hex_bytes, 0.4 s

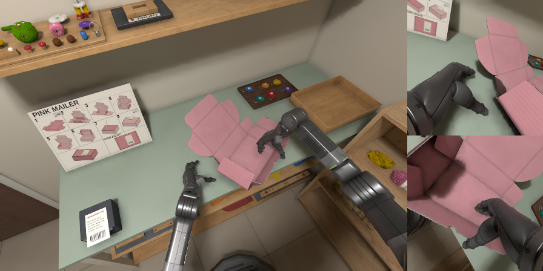R 271 769 459, 26 91 -31, -74 39 54, 90, tips 15 -6 124, 21 99 125, 4 99 125, -13 100 122, -27 97 106. L -32 780 385, 59 60 53, 67 0 -74, 96, tips 15 11 124, 21 -102 125, 4 -105 125, -13 -105 121, -28 -103 103. Base. Camera 1640, -4 80 60, 100 4 0

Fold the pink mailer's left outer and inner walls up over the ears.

7FC8848858008008000FB8008008008008008008008008008008008008008008007FF8027FB800800800000800800800800800800800800800800800800800800800800800800
